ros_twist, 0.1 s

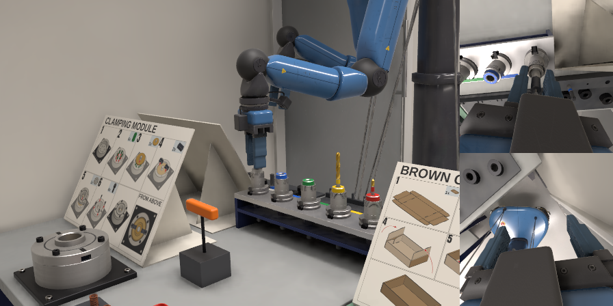R 347 -175 234, 18 3 -98, 20 -98 1, 94. L 469 363 164, 0 0 -100, 33 -94 0, 27. Base. Camera 557 1497 427, -2 -98 -21, -100 3 -5

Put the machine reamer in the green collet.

right_twist: {linear: {x: 0.000, y: 0.000, z: 0.000}, angular: {x: 0.00, y: 0.00, z: 0.00}}
right_gripper: {position: 0.094}
left_twist: {linear: {x: 0.000, y: 0.000, z: 0.000}, angular: {x: 0.00, y: 0.00, z: 0.00}}
left_gripper: {position: 0.027}
cmd_vel: {linear: {x: 0.000, y: 0.000}, angular: {z: 0.00}}
